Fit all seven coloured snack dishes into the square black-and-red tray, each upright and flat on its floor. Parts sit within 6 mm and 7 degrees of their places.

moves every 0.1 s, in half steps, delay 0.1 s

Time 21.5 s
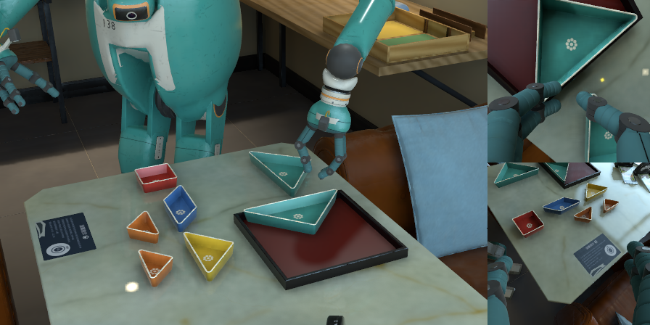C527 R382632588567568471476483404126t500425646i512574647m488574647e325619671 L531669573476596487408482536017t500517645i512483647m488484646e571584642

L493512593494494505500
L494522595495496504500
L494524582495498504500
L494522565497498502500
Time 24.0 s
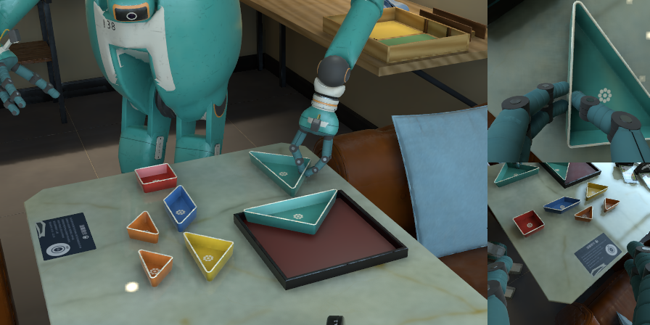C527 R382632588567568471476483404126t500425646i512574647m488574647e325619671 L528685602473594479408481533000t500509645i512493646m488493646e572589670

L499472498t500471481m500522488
L499454498
L500442493
L499440478i500521488
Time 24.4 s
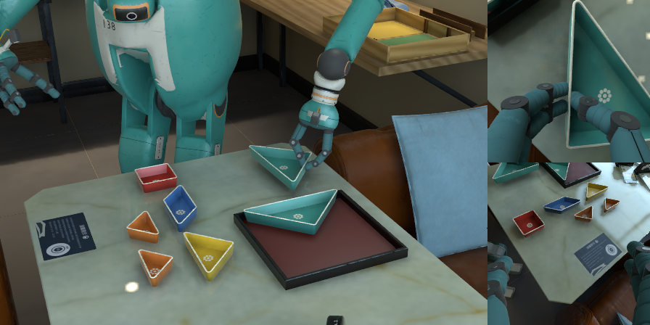C527 R382632588567568471476483404126t500425646i512574647m488574647e325619671 L528677602473594479408481533000t500507644i512494646m488493646e573582671

L497446460
L496466438
L496484418501502502500
L495494404
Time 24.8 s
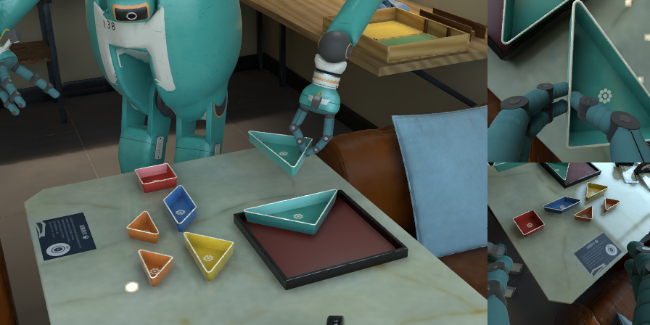C527 R382632588567568471476483404126t500425646i512574647m488574647e325619671 L527668594473594479408481533000t500507644i512494646m488493646e574579665

L493498395500502500500
L492500393499504498500
L493498395
L493498398500502500500
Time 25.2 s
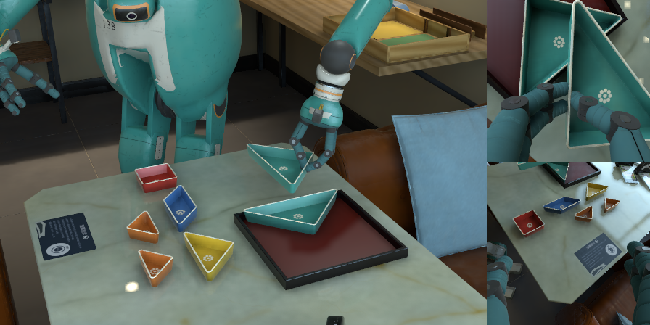C527 R382632588567568471476483404126t500425646i512574647m488574647e325619671 L526668572473594480408481535000t500507644i512494646m488493646e572583645

L492500396500502500500
L489502396498502501500
L490504397498502501500
L491508402500504500500
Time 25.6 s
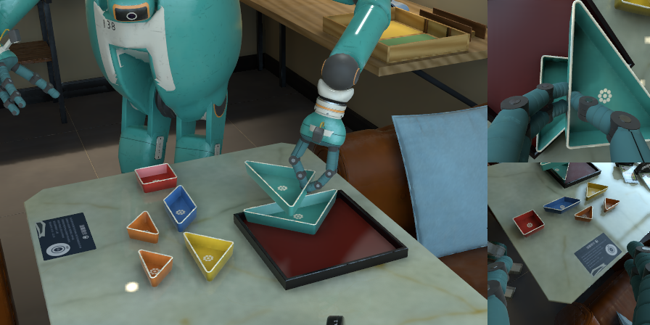C527 R382632588567568471476483404126t500425646i512574647m488574647e325619671 L524668550472594481409481536000t500507644i512494646m488493646e565591628

L489512406
L490514420
L492512436497502500500
L496510458
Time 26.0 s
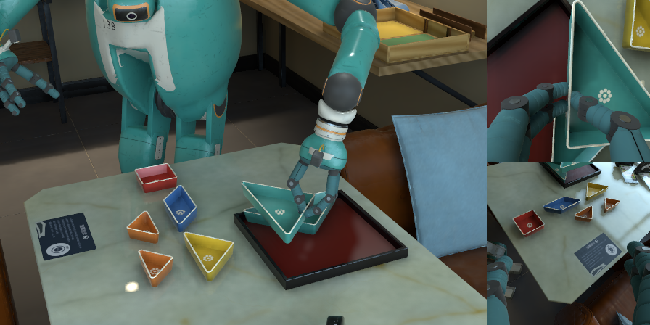C527 R382632587567568471476483404126t500425646i512574647m488574647e325619671 L522671530472594482410480538000t500507644i512494646m488493646e553599612

L498506474
L499504488
L499500496
hold
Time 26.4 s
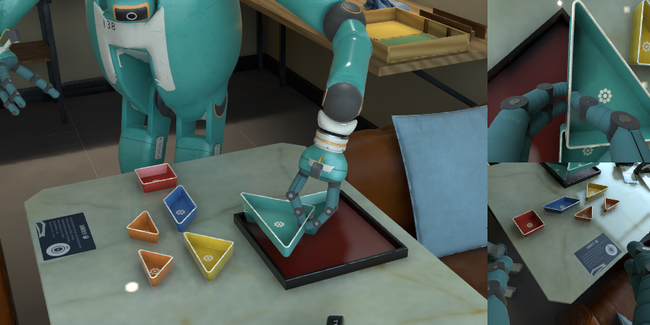C527 R382632588567568471476483404126t500425646i512574647m488574647e325619671 L522672523472594481410481539000t500507644i512494646m488493646e548602607

hold
hold
hold
L500508500
